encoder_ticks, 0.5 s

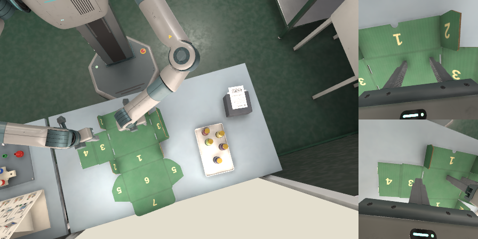R joints 89 38 -105 102 -89 66 -118, 598 -157 92, 0 17 -99, -1 99 17, 0. L joints 85 17 -110 91 -96 68 -104, 595 41 15, 0 0 -100, 1 100 0, 71. Torso joints 737. Base. Camera 798 202 1132, -14 5 -99, 34 94 0
3061,2482,853,3206,1030,2799,707,0,3010,2242,795,3084,952,2826,863,71,737,0,0,2048

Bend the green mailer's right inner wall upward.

3046,2562,804,3108,996,2825,547,0,2994,2238,786,3070,943,2816,858,72,740,0,0,2048
